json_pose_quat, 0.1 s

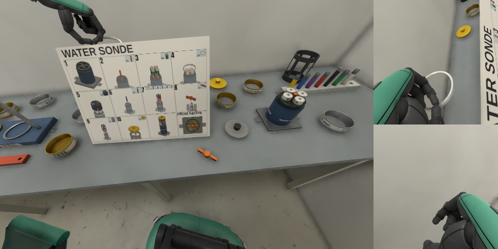R 479 -96 688, 57 0 -82, 82 -1 57, 17, tips 15 24 124, 15 70 126, 6 43 74, -10 40 66, -22 39 60. L 572 419 240, 0 1 -100, -77 64 0, 0, tips 17 -37 107, 19 -52 108, 7 -45 63, -10 -42 56, -22 -42 50. Base. Head 13 38. Camera 188 19 386, 60 18 -78, 22 -97 -5
{"right": {"position": [0.479, -0.096, 0.688], "rotation": [0.211, 0.678, 0.672, 0.211], "gripper": 0.017, "thumb": [0.015, 0.024, 0.124], "index": [0.015, 0.070, 0.126], "middle": [0.006, 0.043, 0.074], "ring": [-0.010, 0.040, 0.066], "little": [-0.022, 0.039, 0.060]}, "left": {"position": [0.572, 0.419, 0.240], "rotation": [0.001, -0.424, 0.906, 0.003], "gripper": 0.000, "thumb": [0.017, -0.037, 0.107], "index": [0.019, -0.052, 0.108], "middle": [0.007, -0.045, 0.063], "ring": [-0.010, -0.042, 0.056], "little": [-0.022, -0.042, 0.050]}, "base": [0.000, 0.000, 0.000], "head": [0.225, 0.660]}

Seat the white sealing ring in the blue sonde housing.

{"right": {"gripper": 0.018, "index": [0.015, 0.070, 0.125], "little": [-0.021, 0.039, 0.060]}, "left": {"position": [0.570, 0.370, 0.271], "rotation": [0.001, -0.436, 0.900, 0.003], "gripper": 0.001, "thumb": [0.018, -0.042, 0.104], "index": [0.020, -0.047, 0.105], "ring": [-0.011, -0.042, 0.056]}}
